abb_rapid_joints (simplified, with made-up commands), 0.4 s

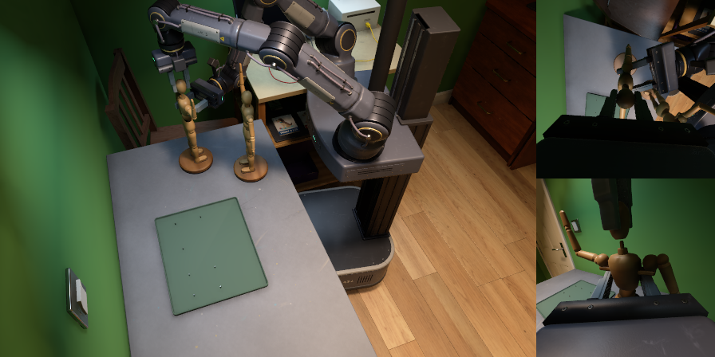R joints -27 56 -29 111 -34 -76 15, 586 1 247, 74 67 2, 67 -74 -1, 47. L joints -25 56 9 40 -25 95 -41, 585 1 334, 0 0 -100, -95 -32 0, 29. Torso joints 583. Base. Camera 482 1011 1088, -10 -63 -77, -99 16 -1
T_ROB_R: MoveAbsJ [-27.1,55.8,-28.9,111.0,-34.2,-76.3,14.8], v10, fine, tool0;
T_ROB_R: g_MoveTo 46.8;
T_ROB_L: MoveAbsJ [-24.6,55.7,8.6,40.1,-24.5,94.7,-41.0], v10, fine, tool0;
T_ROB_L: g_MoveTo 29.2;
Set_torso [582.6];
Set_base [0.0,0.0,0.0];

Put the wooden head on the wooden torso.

T_ROB_R: MoveAbsJ [-27.1,55.8,-28.9,111.0,-34.2,-76.1,14.8], v10, fine, tool0;
T_ROB_R: g_MoveTo 36.9;
T_ROB_L: MoveAbsJ [-24.3,55.7,8.6,41.0,-24.5,93.8,-40.9], v20, fine, tool0;
T_ROB_L: g_MoveTo 19.7;
Set_base [-0.1,0.1,0.0];
